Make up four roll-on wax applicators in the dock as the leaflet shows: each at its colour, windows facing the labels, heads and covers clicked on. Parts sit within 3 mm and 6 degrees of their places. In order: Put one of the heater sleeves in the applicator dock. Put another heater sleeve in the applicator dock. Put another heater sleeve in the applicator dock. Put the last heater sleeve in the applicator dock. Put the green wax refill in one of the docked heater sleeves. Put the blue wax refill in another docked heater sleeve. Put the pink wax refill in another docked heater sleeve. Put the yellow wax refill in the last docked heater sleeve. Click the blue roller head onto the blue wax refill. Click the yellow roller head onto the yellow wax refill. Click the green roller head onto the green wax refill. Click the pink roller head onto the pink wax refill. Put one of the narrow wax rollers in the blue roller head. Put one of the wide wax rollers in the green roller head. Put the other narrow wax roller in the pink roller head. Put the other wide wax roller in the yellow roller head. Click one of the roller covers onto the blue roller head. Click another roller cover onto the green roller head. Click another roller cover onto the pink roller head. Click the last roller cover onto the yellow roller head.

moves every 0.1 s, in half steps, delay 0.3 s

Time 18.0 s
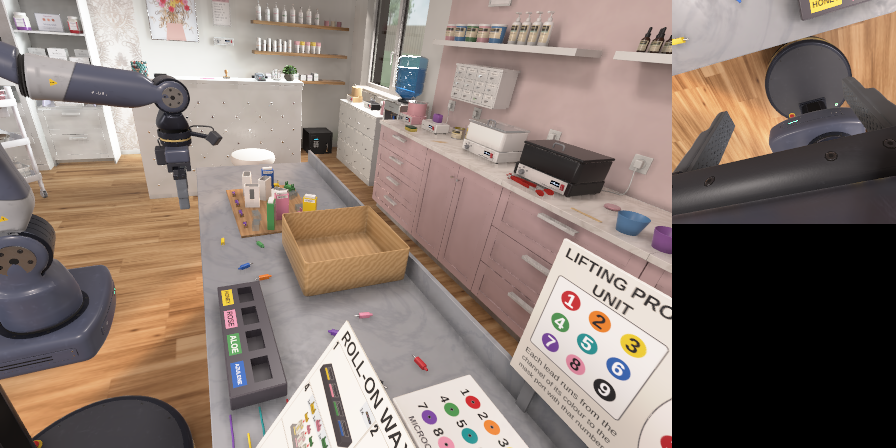C528 R418593441500600500539500408110e349515397

hold
R500494500
R500480500e500482500
R499464498e500464500
R501454497e500456500
R501452497e500458500
R500454500e500458500
R499466498e501458502
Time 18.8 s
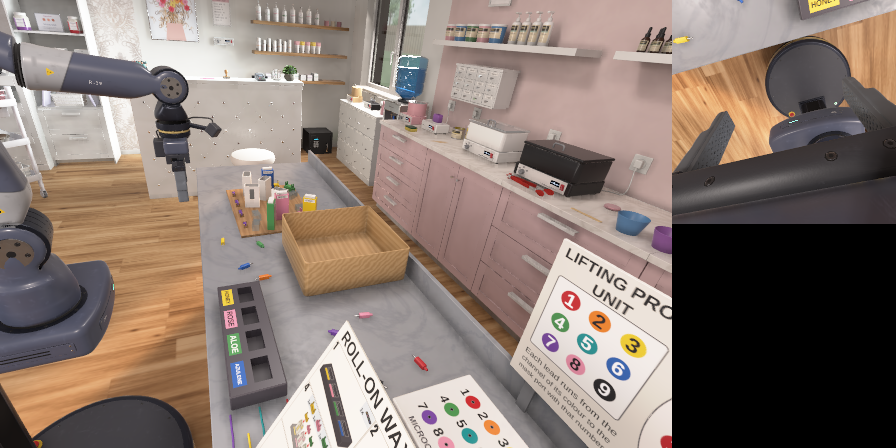C528 R418588441500600500539500408110e349511397

R499484498e503474501
hold
hold
hold
hold
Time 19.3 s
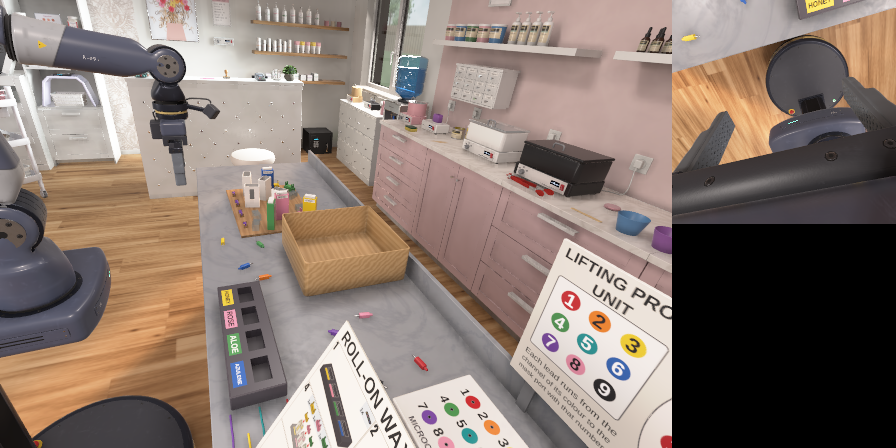C528 R418579441500600500539500408110e349501397

R499502525
R498504555
R495508585
R493508604
R492510615
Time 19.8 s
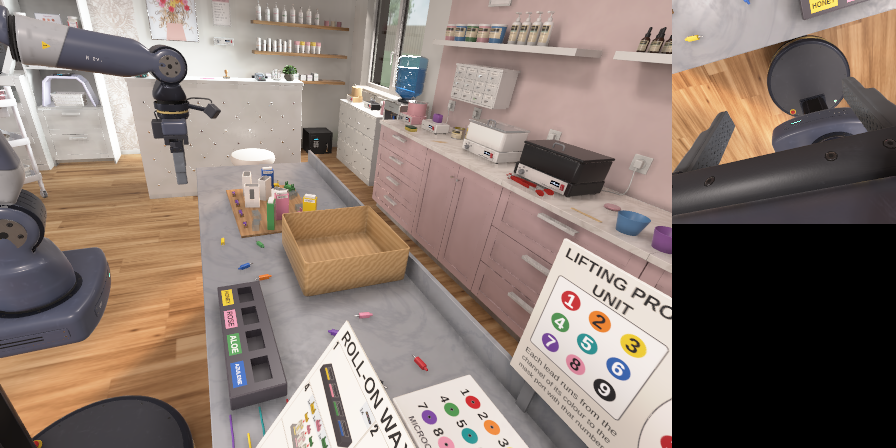C528 R418579445500600500539500408110e350501398

R492510615
R492510615503502501500
R492508615
R492508615
R492510615
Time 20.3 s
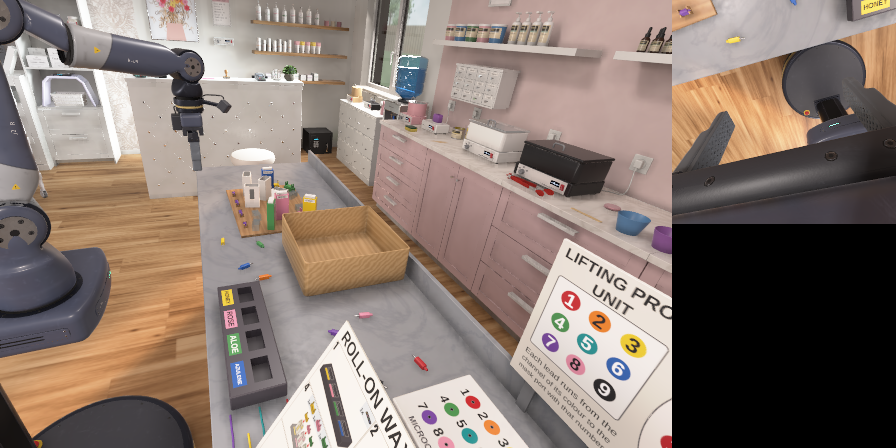C528 R416582474500600499538499408110e362502411

R493510613
R493508608
R493506586
R495504558
R497502526
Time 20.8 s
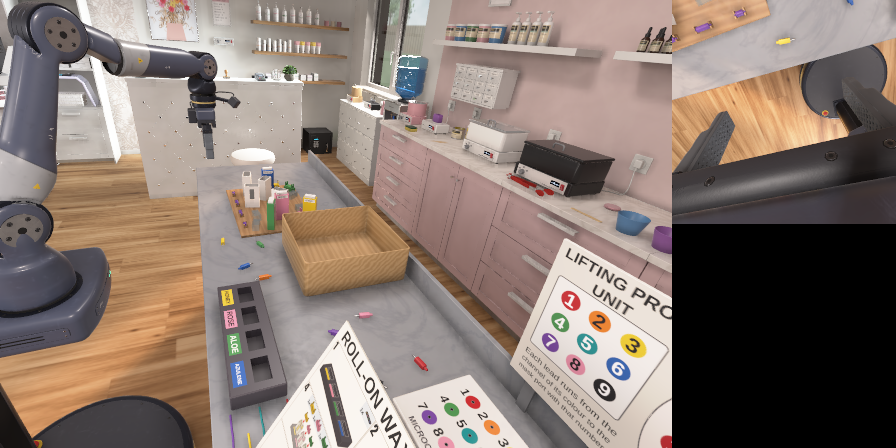C528 R414584506500600500538500407110e371510432

hold
R501498497
hold
R501498497500502500500
B502506500
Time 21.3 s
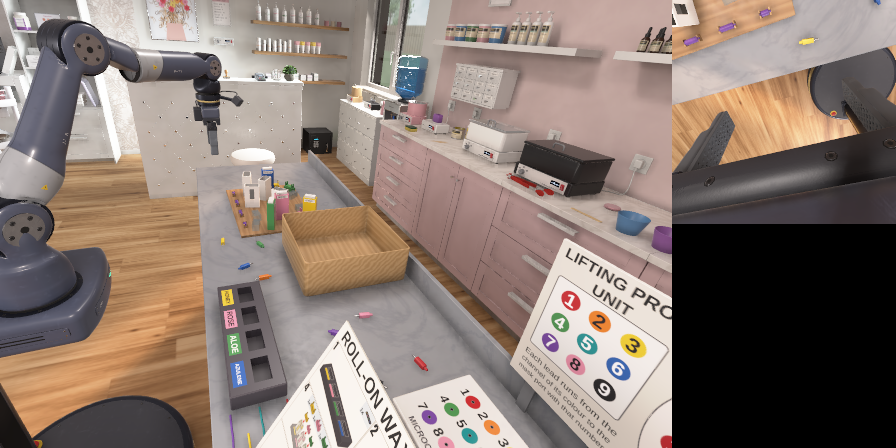C528 R413585517500600500538500407110e374516443

B505518499
B508530499
B511541499
R498500501 B513548498
B515555498
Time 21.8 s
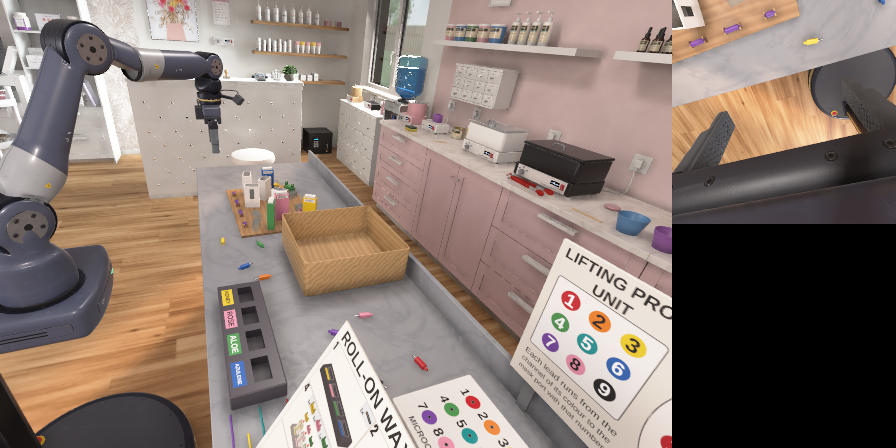C528 R413585522500600500537500407110e374516447

B516559498
B516561498
B516558498
B515554498
B513548498
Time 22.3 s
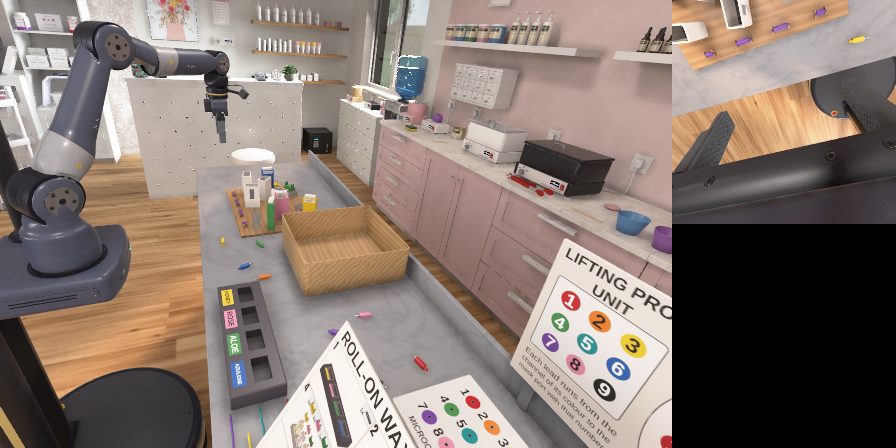C528 R410585552500600500536500407110e371516475

B510540499
B508529499
B505516500
hold
hold
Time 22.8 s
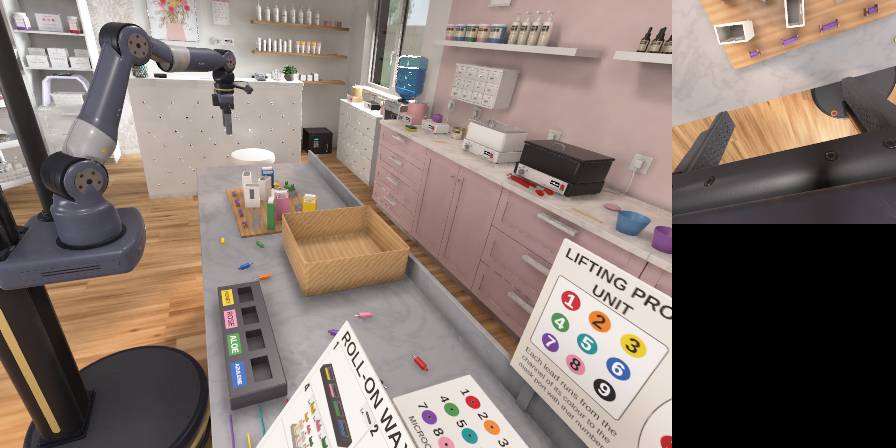C528 R407585579500600500536500407110e368516503

hold
hold
hold
hold
hold
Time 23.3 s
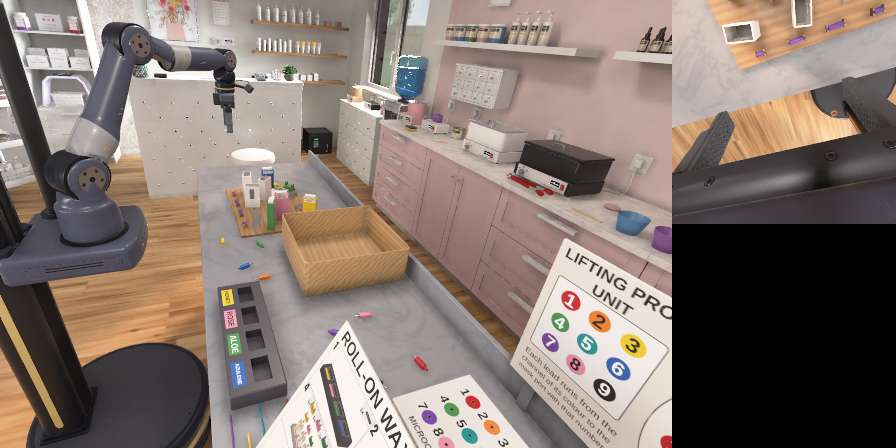C528 R407585581500600500536500407110e367516507

R513524491500482500462
R531554485500462500500
R547578482500436500500
R552588479502414499500
R552592479500402500500
R549588478500400500500
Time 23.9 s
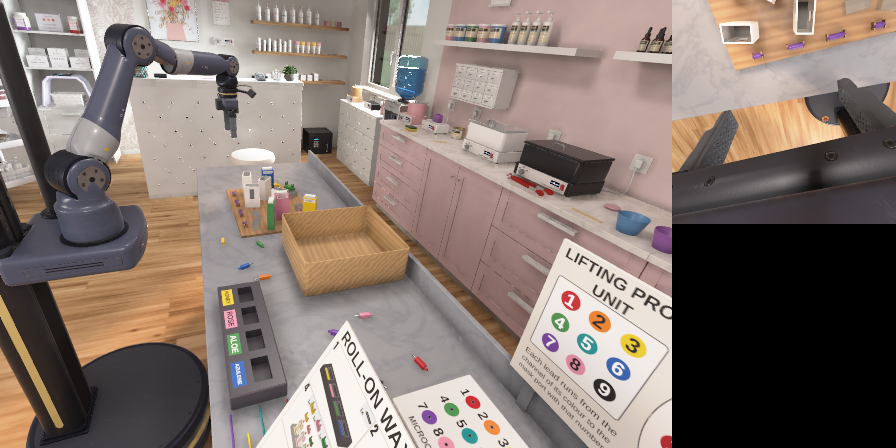C528 R410591579500600500548500413098e369517508

R548594479502402499500
R542596482502408499500
R527584487501434497500
R512564492501462497500
R502532495500482500500
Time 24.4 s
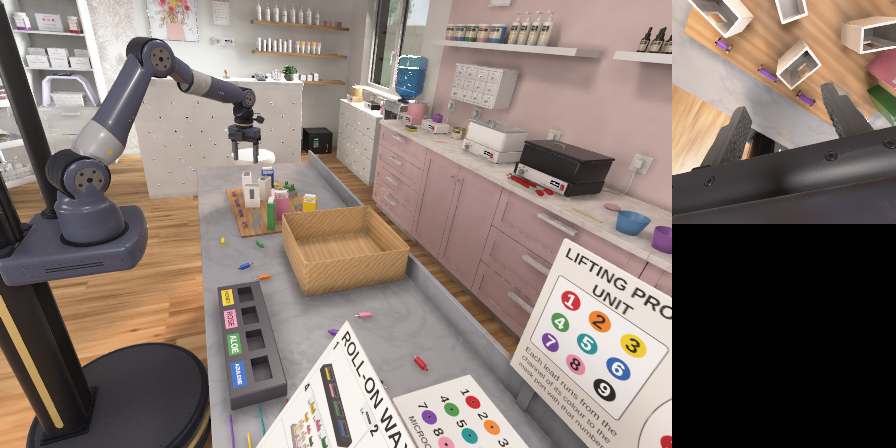C528 R424617575499600500598501482072e379525512

R500510496
R499498498
hold
hold
hold
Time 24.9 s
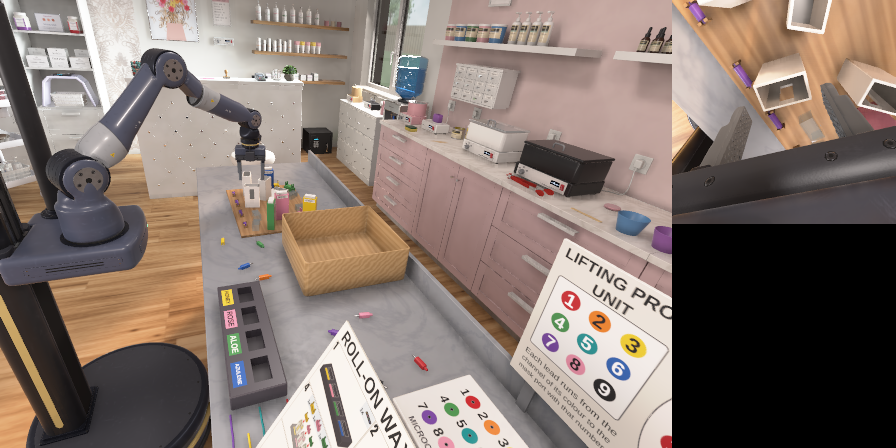C528 R428631573499600500598501518072e384531516

R498496496
R497494495
hold
hold
hold
R499528498
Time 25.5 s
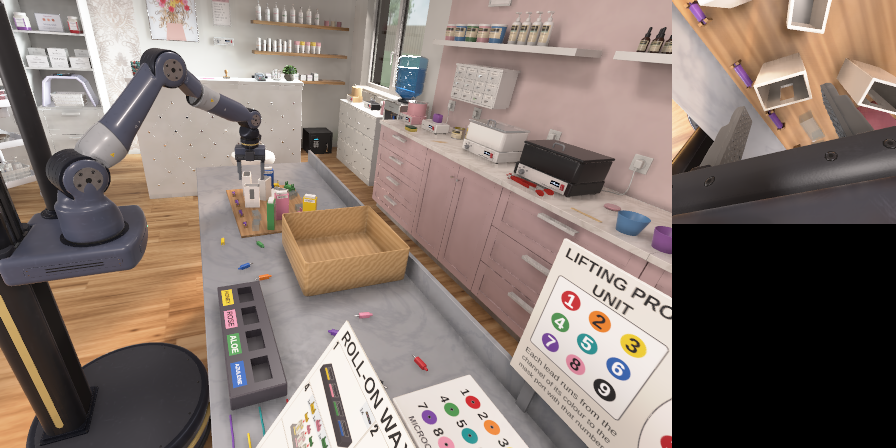C528 R428631573500600500599500517072e384530516

R500556500
R498558501
R499542498502500499500
R498524496
hold
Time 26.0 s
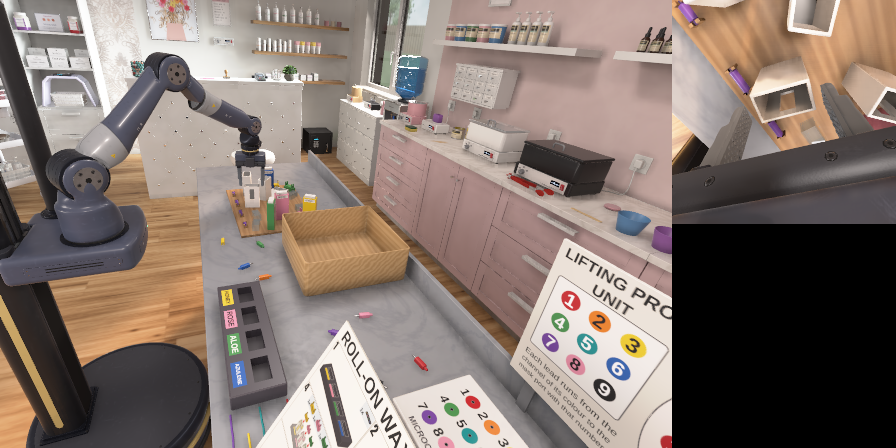C528 R428639573499600499599501517072e386533518

hold
R499498498500500500474
hold
hold
hold
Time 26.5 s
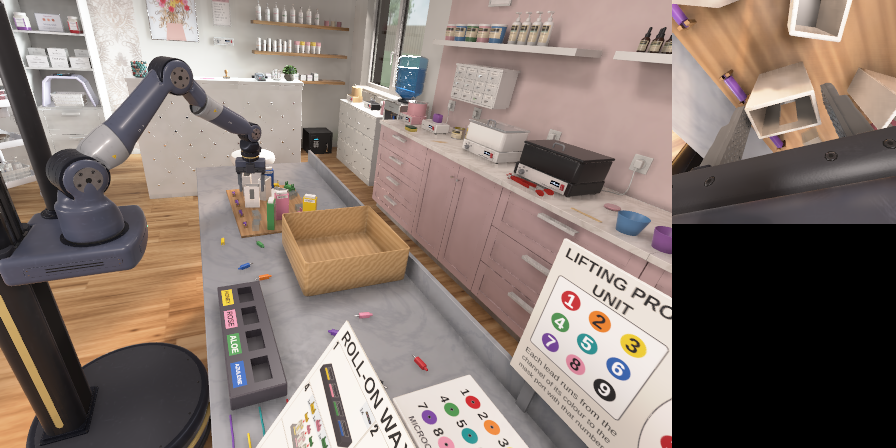C528 R428643574500600500599500517072e387536519

hold
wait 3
R502474486
R505452469500504500500
R514450433500510500500
R522458400500512500500
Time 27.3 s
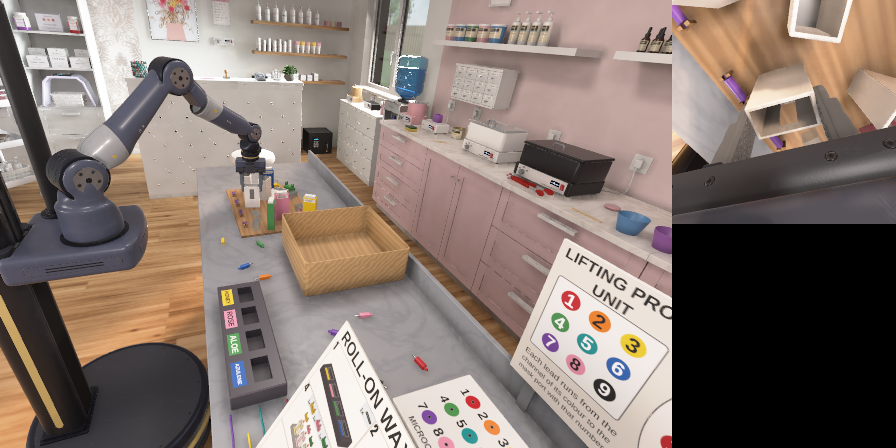C528 R428643573500600500599500517057e387536519

R527466382500516500500
R526472380500518500500
R527476378500520500500
R527480378500520500500
R528482380497522499500
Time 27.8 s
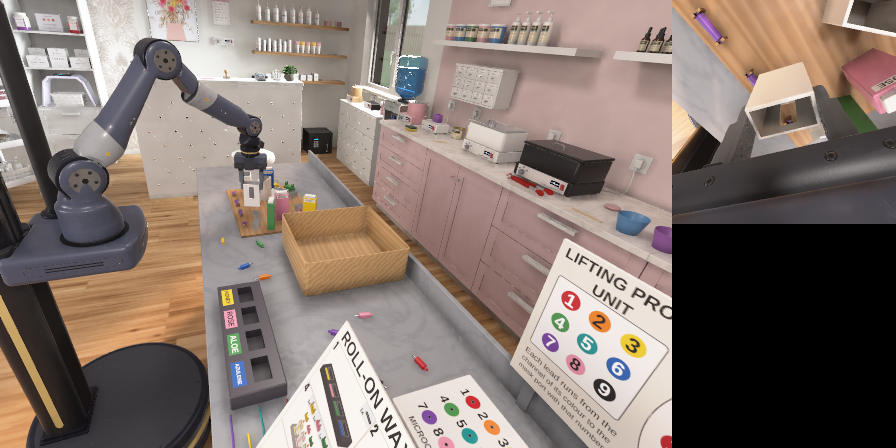C528 R434632550500600500600500506057e386524506

R526482380497524499500
R526484380500526500500
R527484378500526500500
R529486377498526501500
R527486378497526499500
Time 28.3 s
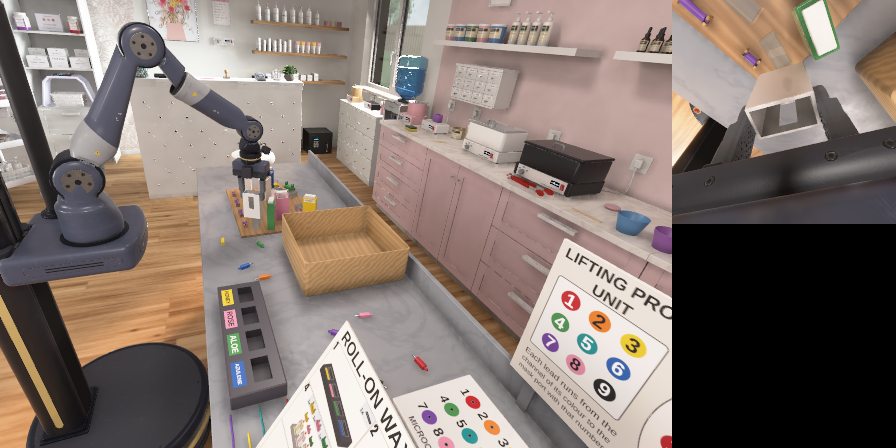C528 R441627518500600501599500485057e385515488

R527488378499528498500
R529486377500530500500
R528488380498528501500
R529488377497528499500
R529490377499528498500
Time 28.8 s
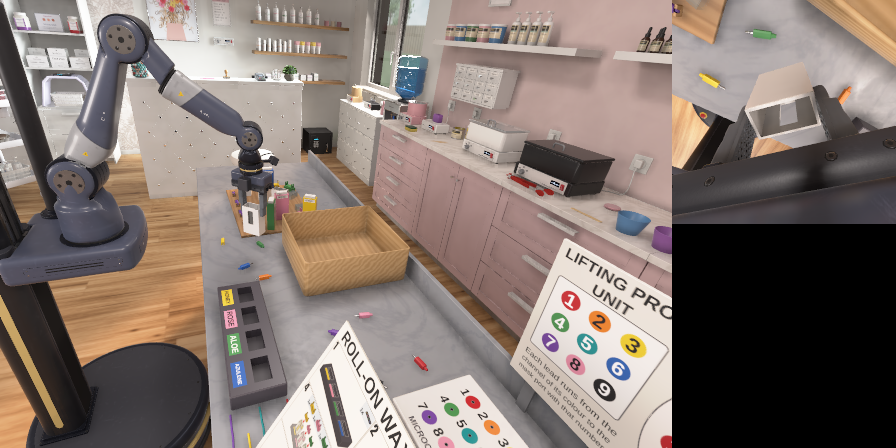C528 R449624484500600501592500460057e386512472

R527490378500528500500
R527490378498528501500
R529492377498528501500
R528494380500528500500
R529494377499528498500
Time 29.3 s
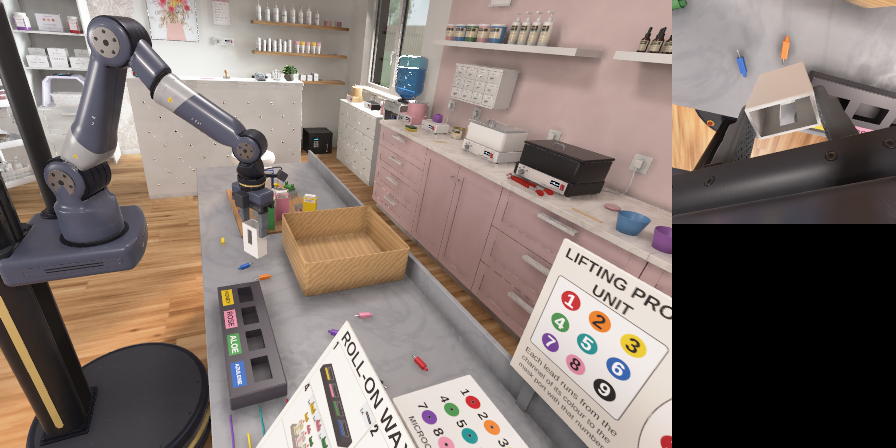C528 R457621451500600501577501437057e389513459

R528494380497526499500
R528496380498524501500
R528498380500522500500
R526502380499520498500
R526504380497520499500
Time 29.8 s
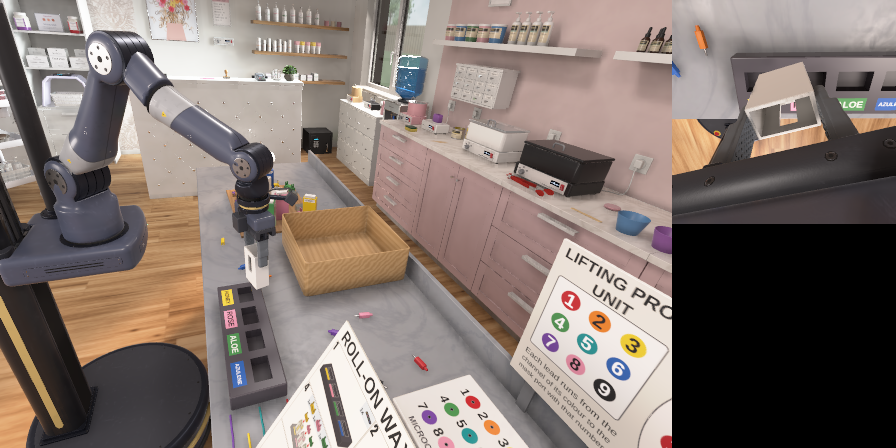C528 R465620418500600500559501419057e395520444

R527508382497520499500
R526518385499516498500
R522528396500514500500
R515538426500510500500
R509542464499506498500
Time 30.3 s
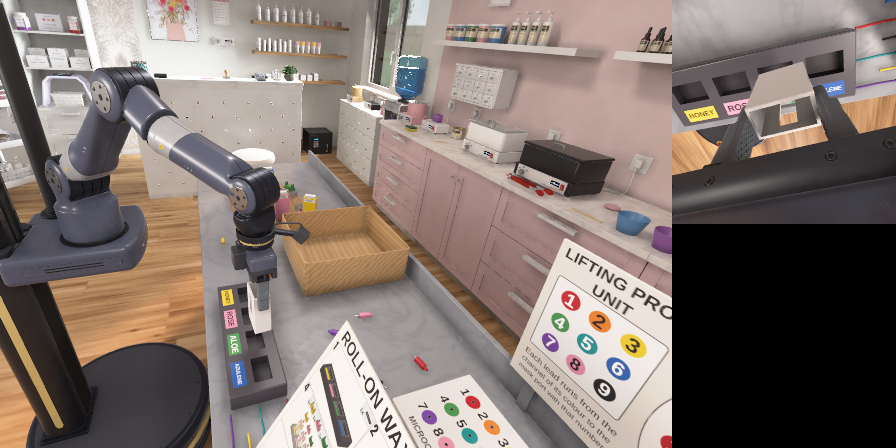C528 R473621384500600500542500409057e404534427

R504526489
hold
hold
hold
hold
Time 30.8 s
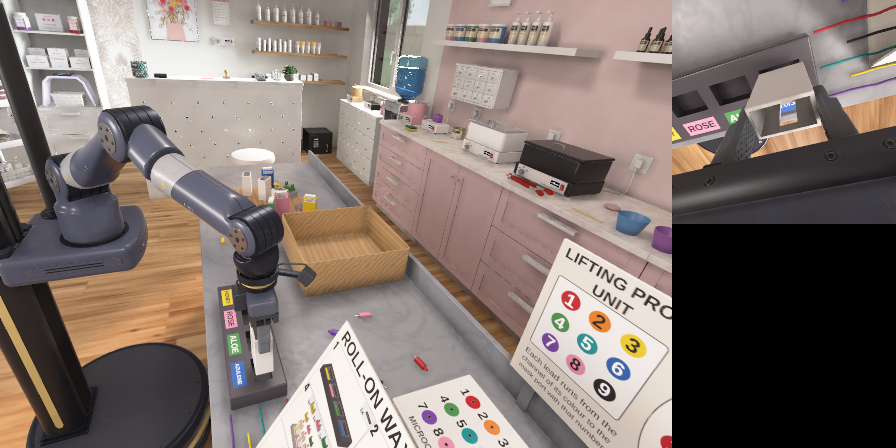C528 R477630370500600501536500407057e410550416

R497498504
R498498505
hold
hold
hold
R496498502
